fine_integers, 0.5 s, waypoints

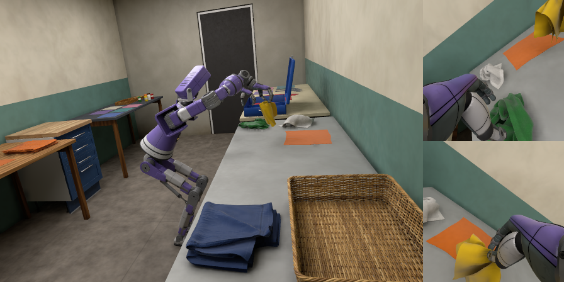R 698 -40 264, 21 1 -98, 98 1 21, 0, tips 17 44 122, 21 58 125, 4 58 124, -13 55 121. L 533 296 193, 0 0 -100, -100 -1 0, 59, tips 15 -10 125, 21 -84 125, 4 -84 125, -13 -85 122. Base. Camera 798 -1996 608, -24 93 -28, 97 21 -12
69781,-4008,26420,21065,21236,2295,0,1658,4404,12202,2086,5844,12485,419,5823,12434,-1257,5491,12128,53252,29641,19334,-22300,22080,-26,5906,1506,-979,12453,2093,-8401,12548,412,-8368,12505,-1265,-8466,12170,0,0,0

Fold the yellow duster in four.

69896,114,24920,20783,21004,2792,0,1665,5392,11799,2096,5082,12250,375,5740,12332,-1258,5484,12129,53254,29659,19337,-22302,22085,-34,5938,1513,-893,12452,2089,-8421,12548,418,-8327,12510,-1261,-8486,12171,3,20,0
